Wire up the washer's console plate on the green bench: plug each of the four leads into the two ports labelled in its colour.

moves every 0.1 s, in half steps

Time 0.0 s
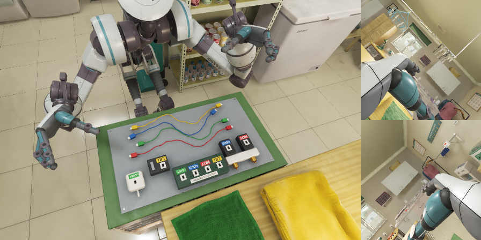C558 R426630311580503440441482421119t521486652i530630654m506630655e349734395 L556597381451497413416528546119t521513652i530370654m506370654e603710468

hold
B495500496
B482500485
B468501473
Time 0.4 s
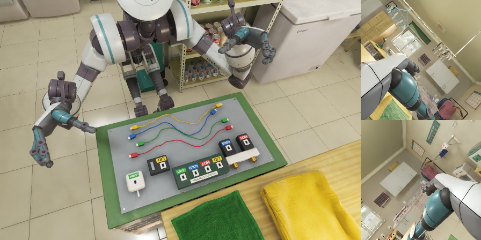C558 R419631314578503437439482423119t521486652i530630654m506630655e346734400 L552598381449497414417527549119t521513652i530370654m506370654e601710468

B463501469
B469501474
B484500487
hold
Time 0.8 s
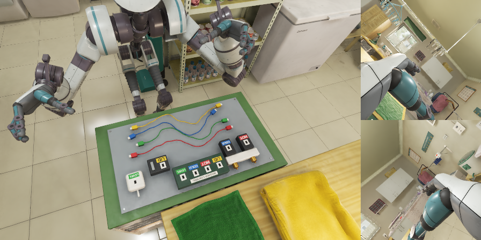C558 R401629329574502433434481427119t521486652i530630654m506630655e333734419 L537596388444497417420528553119t521514652i530370654m506370654e593710469

hold
hold
hold
hold
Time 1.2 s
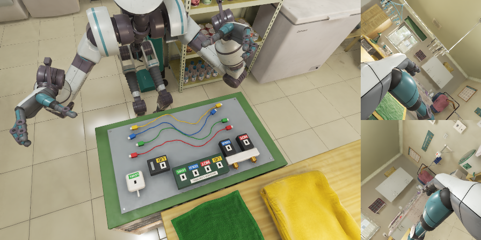C558 R403629327574502433434482427119t521486652i530630654m506630655e334734418 L539597386444497417420528553119t521514652i530370654m506370654e593710468

hold
hold
hold
hold
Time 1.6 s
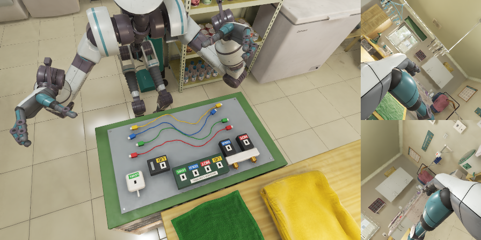C558 R403630327574503433434482427119t521486652i530630654m506630655e334734418 L539597385444497417420528553119t521514652i530370654m506370654e593710468

hold
Li499500500m500506500
Li496500500m500535495
Li494500499m501565470
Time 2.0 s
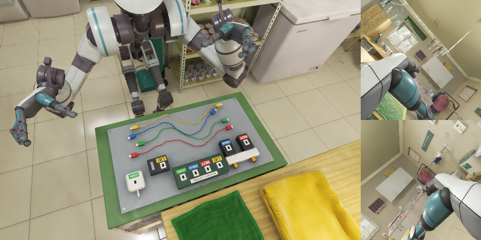C558 R403630327574503433434482427119t521486652i530630654m506630655e334734418 L539597386444497417420528553112t521514652i527371654m506393652e593710468

Li493500499m502563449
Lm503538447
hold
Lm501503487
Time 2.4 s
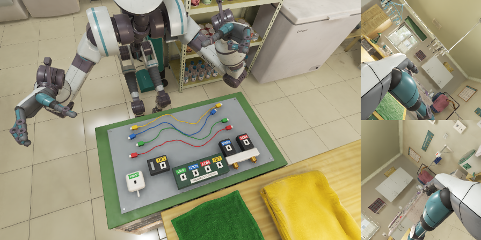C558 R403630327574503433434482427119t521486652i530630654m506630655e334734418 L539597386444497417420528553086t521514652i522370653m508445596e593710468

Lm500501496
hold
hold
Ri498500500m500490500
Ri496500500m500463493
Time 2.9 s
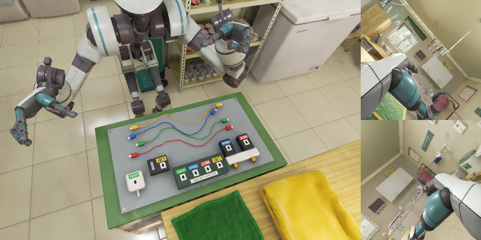C558 R403630327574503433434482427119t521486652i529630654m506624654e334734418 L539597386444497417420528553086t521514652i522370653m508446593e593710468

Ri493500499m501435468
Ri494500499m502439450
Rm504464448
Rm502488469
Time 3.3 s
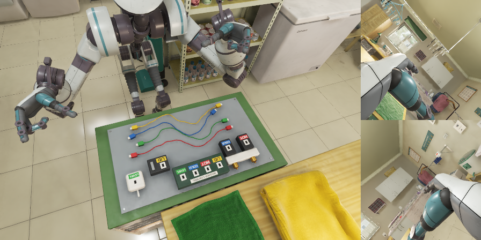C558 R403630327574503433434482427086t521486652i522629653m508556600e334734418 L539597386444497417420528553086t521514652i522370653m508446593e593710468

hold
Rm500499496
hold
R503502499501500503500t500502501i499491502m500500499 L502502501502500496500t500498501i500509502
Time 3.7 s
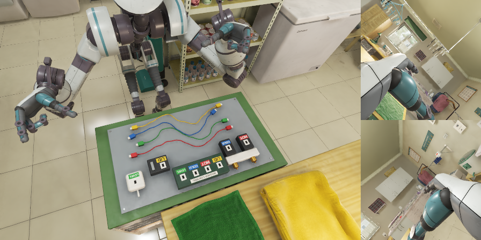C558 R403630327574503433434482427085t521486652i522629653m508554593e334734418 L539597386444497417420528554085t521514652i522371653m508446593e593710468

R508504497503498517500t500505501i499487502 L506508501511500487500t500495501i500513502
R517508497506496529500t500508501i500486501 L513516502520500477500t500492501i500514501
R526516502508494537500t500511501i500488500 L521526503523500471500t500489501i500512500
R534522503508494537500t500512501i500489500 L525534503524500469500t500488501i500510500
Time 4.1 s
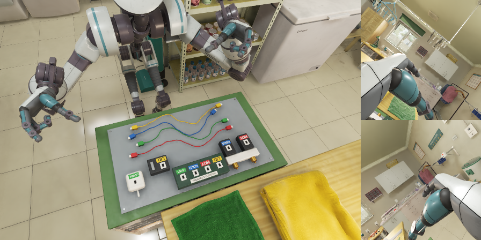C558 R407633327573522436442471424066t522497655i522612654m508554593e325725417 L542602386445518418425534558066t522503655i522388654m508446593e600703476

R538526503508494537500i500490500 L528540502526500470500i500510500
R541528502508494537500t500505498i500489500e452424485 L529542501525500472500t500495498i500511500
R543528503508494537500t500506499i500489500e455418483 L528542502523500471500t500494499i500511500
R542526505509494536500t500508499i500489500e462416477 L528542502524500469500t500492499i500511500
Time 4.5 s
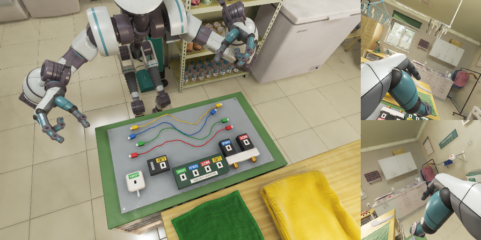C558 R416640328567544440454461420050t522506653i521598654m508554593e315710414 L548613386452543424433538564050t522494653i522402654m508446593e608695488

R542528505509494536500t500510500i501489500 L528542502524500469500t499490500i500511500
R542530505508494537500t500511500i501489500 L526542502525500472500t500489500i501511500
R540530504508494537500t500511500i501489500 L527542500525498472500t500489500i501511500
R540532504508494537500t500511500i500496500 L527542500523500471500t500489500i500504500
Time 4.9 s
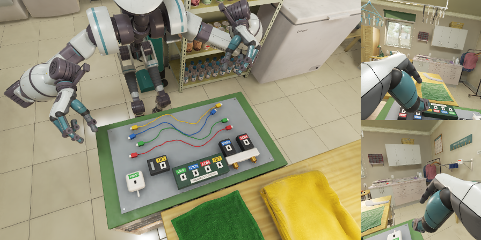C558 R424648329553564445468455416030t522519653i523585655m508554593e312693407 L555623387464565433441539571031t521482653i523415655m508446593e612687495

R542532505509494536500t499511500i500496500 L526544502524500469500t500489500i500504500
R542530505509494536500t500510500 L526544502526500470500t500490500
R543532503508492537500t500510500 L525544499525500472500t500490500i500503500
R545534504508492537500t500501500i500497500 L523544498523500471500t501500500
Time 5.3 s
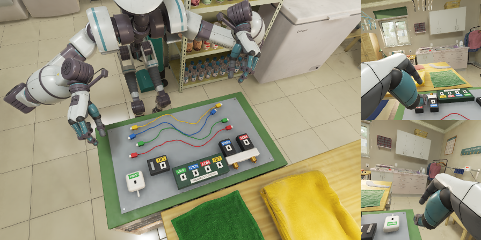C558 R432655330536580452485454413017t521531653i523582655m508554593e320689396 L561633388480582447450538578018t521470653i523417655m508446593e614680499

R544534506509494536500t500503499i501493499m500500497 L525546499523500471500t500497499i501507499m500500497
R542536505509494536500t500501500i500500501m500501500 L525544499523498471500t500499500i500501500m500499500
R542536505507494537500t500504500i500502500m500500501 L525546499524498469500t500496500i500499500m500500501
R540538504507494537500t500499500 L523546498524500469500
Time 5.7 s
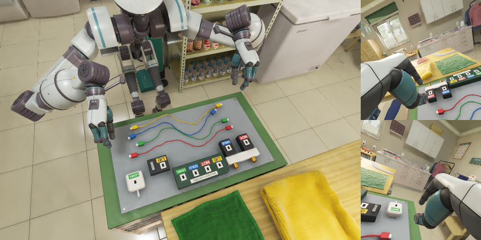C558 R441664332515589457501457410015t522532653i523581655m509554593e333689384 L567644388500593463457534584015t522468653i523419654m508446593e615676498

R540538504508496537500t500502501 L523546498525500472500t500499500i500502500m500501500
R539538506508496537500t500502500 L522548500525500472500t500495499i501507499m500500497
R539540506509494536500e556488463 L523548498523500471500t500501500i500499500m500499500
R538542505509494536500t500501500 L523548498523500471500t500500501m500499501
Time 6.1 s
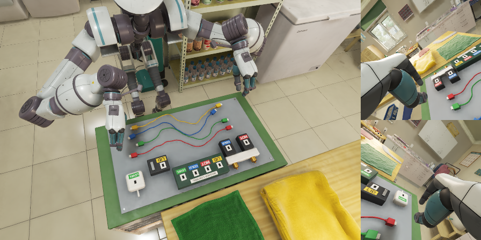C558 R448672333491592463515464408014t522534653i523582654m509554593e346687375 L573654389520596479464527589012t522466653i524421654m508445592e615674496

R535544506508494537500 L523548498524500469500
R536546504507494537500e548472470 L523550498524500469500
R534546503507494535500e528432469 L523550498523500471500t500499500
R527544504509494536500e521404470 L522548500523500471500
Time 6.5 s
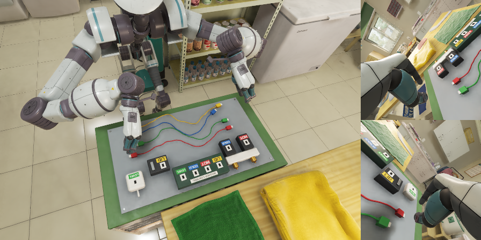C558 R454682334467588467527475407014t522534653i523582654m509554593e356680369 L579665389540592496469518593014t522466654i523418654m509445593e615673493

R522540504509494536500e522398473 L520544501523500471500
R519538503507494535500e531402477 L518540500523498471500
R515536501507494535500e532408480 L514536498523498471500
R511532501510494534500e539414484 L511530496526500470500
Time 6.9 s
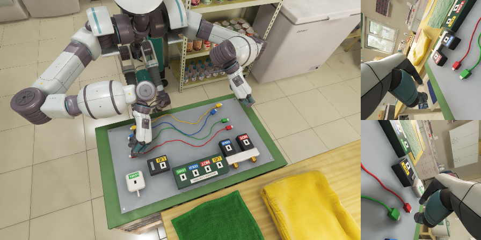C558 R457690334445578469536489407014t522534653i523582654m509554593e362659363 L584673390559580512471508595014t522466653i523418654m509445593e614673489

R508524502510496534500e545418486 L506524496526500470500e495484469
R505516503509496531500e543428490 L504518497522500473500e498464477
R504508502505496518500e527458495 L501510498512500484500e503470490
R500504500502498505500
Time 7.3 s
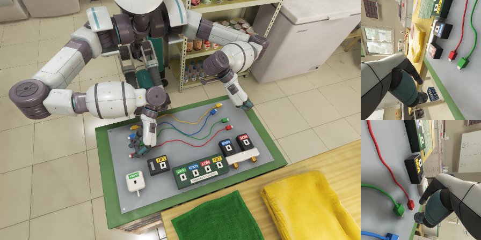C558 R457693335432568471539500408014t522534653i523582654m509554593e370645361 L585675390570568522471500596014t522466653i523418654m509445593e613668483

hold
L500498500
Rt500502500i500499500
R504508497t500501500i500501500e504492500
